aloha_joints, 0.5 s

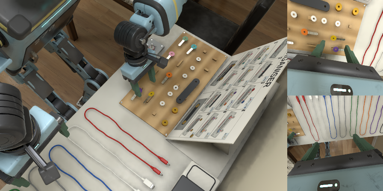R joints 146 65 -82 110 -68 114 -130, 425 -345 272, 0 1 -100, 0 -100 -1, 110. L joints 121 19 -94 117 72 -86 91, 448 16 50, 28 -5 -96, -13 -99 1, 63. Torso joints 343. Base. Camera 660 -363 813, -23 40 -89, 84 53 2
[2.116, 0.337, -1.632, 2.034, 1.253, -1.508, 1.581, 0.57, 2.550, 1.129, -1.434, 1.911, -1.192, 1.985, -2.265, 1.00, 0.343, 0.000, 0.000, 0.000]

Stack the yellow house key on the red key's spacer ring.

[2.096, 0.305, -1.647, 2.004, 1.181, -1.501, 1.661, 0.57, 2.549, 1.130, -1.435, 1.911, -1.192, 1.985, -2.266, 1.00, 0.343, 0.000, 0.000, 0.000]
